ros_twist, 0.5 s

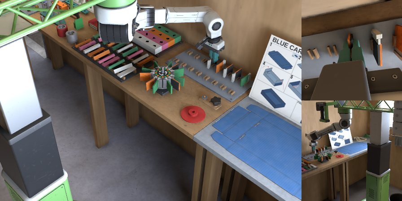R 937 9 37, 17 0 -98, -4 -100 0, 7. Base. Camera -415 -911 1161, 53 54 -65, 70 -71 -1

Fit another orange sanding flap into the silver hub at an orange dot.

twist: {linear: {x: -0.032, y: 0.018, z: 0.117}, angular: {x: 0.00, y: 0.00, z: 0.19}}
gripper: {position: 0.000}
cmd_vel: {linear: {x: 0.000, y: 0.000}, angular: {z: 0.000}}
